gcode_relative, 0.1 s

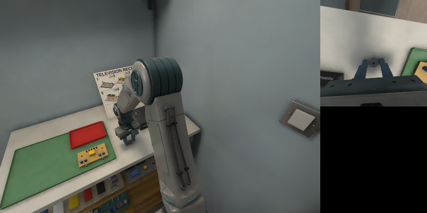R 513 5 867, 0 0 -100, -25 97 0, 34. Base. Camera -1 108 1484, 69 -39 -61, -49 -87 0

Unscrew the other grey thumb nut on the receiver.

G91 G1 X0.0 Y0.0 Z6.4
